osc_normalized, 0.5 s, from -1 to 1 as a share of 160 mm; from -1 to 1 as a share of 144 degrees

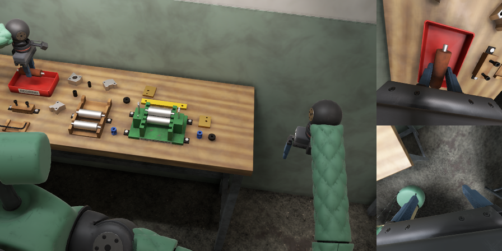R 510 -714 235, 0 0 -100, 0 -100 0, 110. L 762 417 79, 0 0 -100, -99 -13 0, 31. Base. Camera -305 -482 1228, 64 12 -76, 25 -97 6

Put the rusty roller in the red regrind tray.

[0.001, 0.001, 0.000, 0.000, 0.000, 0.000, -1.00, -0.017, -0.027, -0.320, 0.000, 0.000, 0.000, 1.00, 0.000, 0.000, 0.000]
